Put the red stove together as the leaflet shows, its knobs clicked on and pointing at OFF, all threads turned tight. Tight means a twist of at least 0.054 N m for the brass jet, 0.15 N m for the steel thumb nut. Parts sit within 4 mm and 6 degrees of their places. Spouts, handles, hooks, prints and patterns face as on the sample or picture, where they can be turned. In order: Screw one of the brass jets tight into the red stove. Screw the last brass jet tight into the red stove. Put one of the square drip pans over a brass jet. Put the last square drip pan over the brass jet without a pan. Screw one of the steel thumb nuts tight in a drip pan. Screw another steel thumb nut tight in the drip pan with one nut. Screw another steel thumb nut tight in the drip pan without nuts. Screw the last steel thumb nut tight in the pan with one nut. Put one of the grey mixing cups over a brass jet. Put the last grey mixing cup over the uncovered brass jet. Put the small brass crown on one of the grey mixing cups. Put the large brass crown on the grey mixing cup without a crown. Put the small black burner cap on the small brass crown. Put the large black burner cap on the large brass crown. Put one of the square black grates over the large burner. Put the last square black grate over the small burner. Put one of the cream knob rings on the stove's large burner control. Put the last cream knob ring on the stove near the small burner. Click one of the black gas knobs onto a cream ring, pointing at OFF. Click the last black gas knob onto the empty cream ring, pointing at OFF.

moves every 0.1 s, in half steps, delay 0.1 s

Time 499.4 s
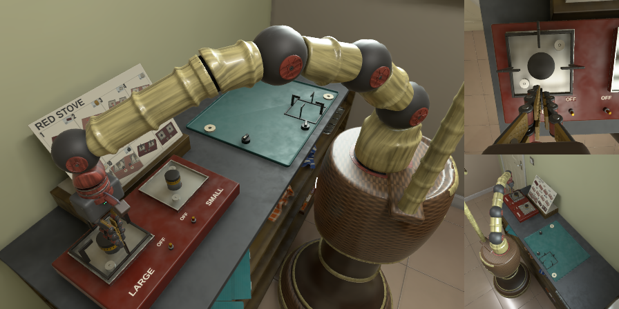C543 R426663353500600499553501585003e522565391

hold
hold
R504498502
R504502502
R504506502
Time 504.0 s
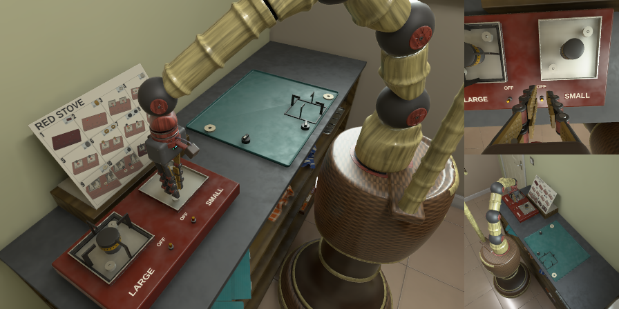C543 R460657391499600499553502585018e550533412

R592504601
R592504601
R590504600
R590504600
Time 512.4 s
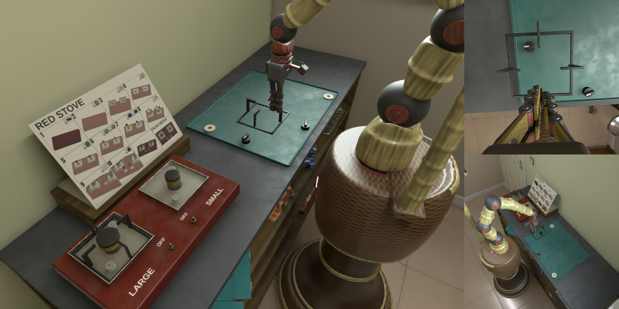C543 R533656481501600502554498584003e597516437

R405476407
R405474407
R407476406
R407478406498498504500
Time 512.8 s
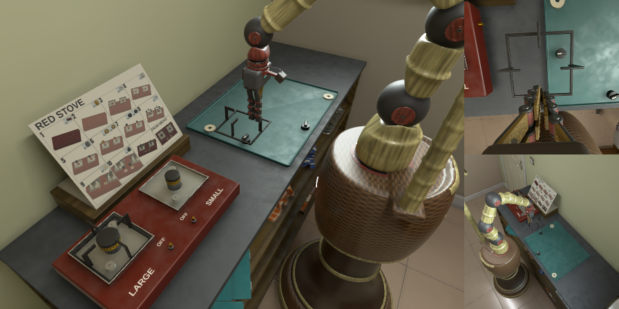C543 R513652461500600501554499584003e590516434

R405478407
R404480408
R404484408
R405488407
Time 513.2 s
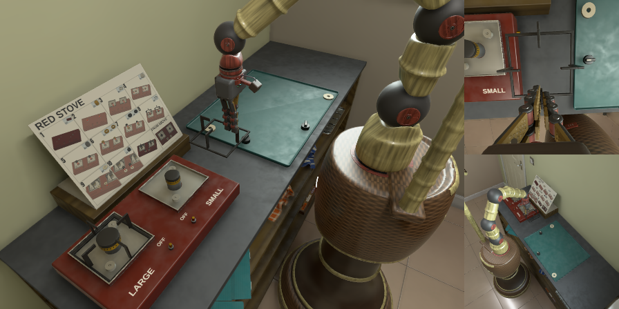C543 R493648441500600501553499585003e579518430

R405492407
R405498407
R411508413
R422520423
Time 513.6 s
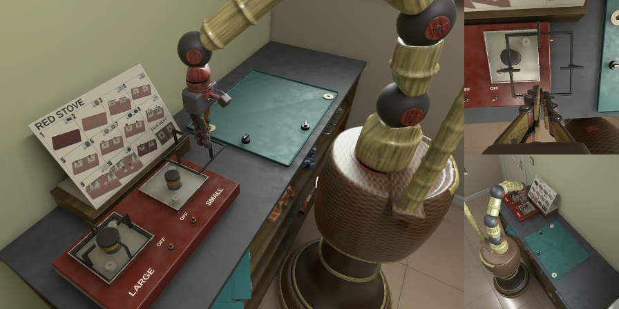C543 R473647422500600500553499585003e564523425

R444538445
R467554468
R488556488
R497546499
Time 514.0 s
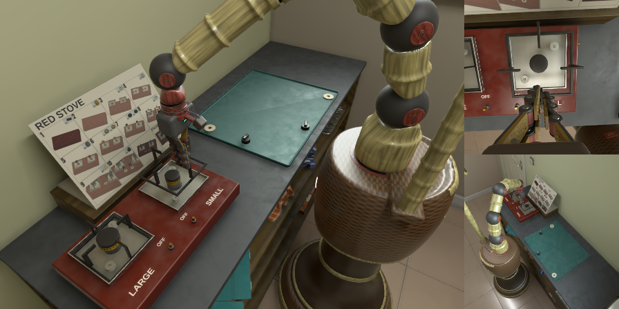C543 R461655409500600500553500585003e551531419

R502530503
R504518502
hold
hold
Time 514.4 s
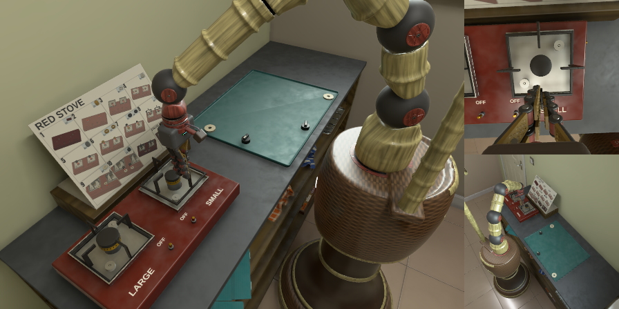C543 R460663409499600500553501585003e548534419

hold
R501496502
R501496502
R502496503
hold
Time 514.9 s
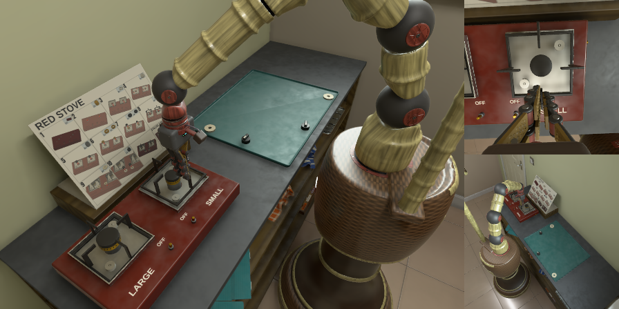C543 R460663409499600500553501585003e548534419

hold
R504494502
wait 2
R504498502
R504502502499500503500
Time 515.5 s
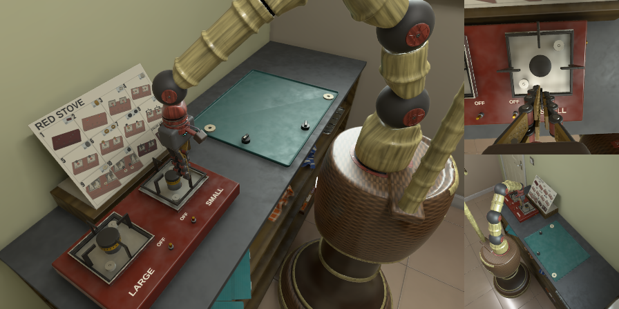C543 R460663409499600500553501585003e548534419

R504508502
R501508502
R503508501
R503508501
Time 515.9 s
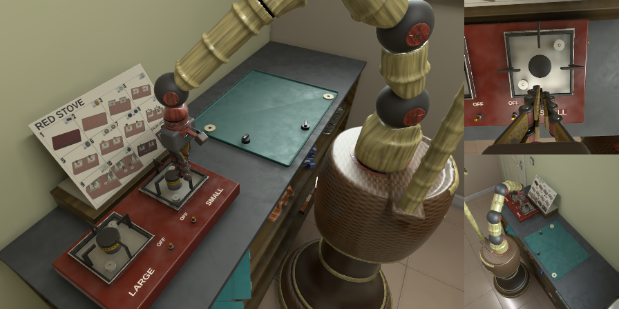C543 R460666409499600499553501585003e547535419

R503508501
R503506501
R503504501
R504504502
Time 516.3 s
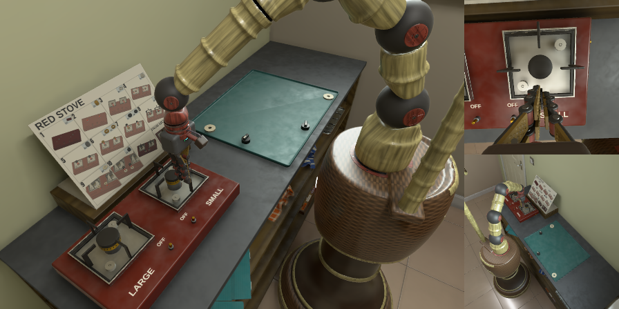C543 R460668409499600499553501585003e546536419

hold
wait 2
R503498501500500500510
R503498501500498500509
hold
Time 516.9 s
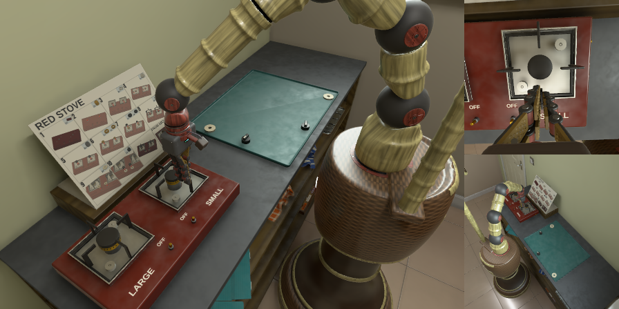C543 R460669409498600499553502585003e546536419

R503498501500500500500
hold
hold
hold
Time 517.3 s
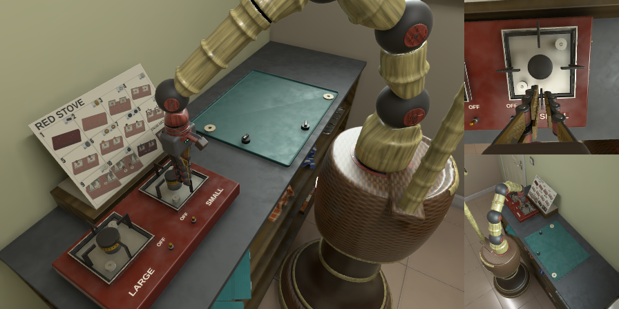C543 R460669409499600499552501585014e545537419

R504496502
hold
hold
hold
